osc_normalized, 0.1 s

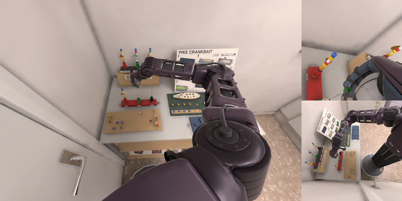R 534 -228 190, 0 0 -100, 96 26 0, 6, tips 12 29 105, 20 48 106, 6 48 105, -8 34 52, -18 33 47. Base. Head -34 54. Camera 112 -44 669, 49 -33 -81, -56 -83 0

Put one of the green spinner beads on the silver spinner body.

[0.002, 0.003, -0.022, 0.000, 0.000, 0.000, 1.00, 0.000, 0.000, 0.000, 0.000, 0.000, 0.000, 0.000, 0.000, 0.000, 0.000, 0.000, 0.000, 0.000, 0.000, 0.000, 0.000, 0.000, 0.000, 0.000, 0.000]
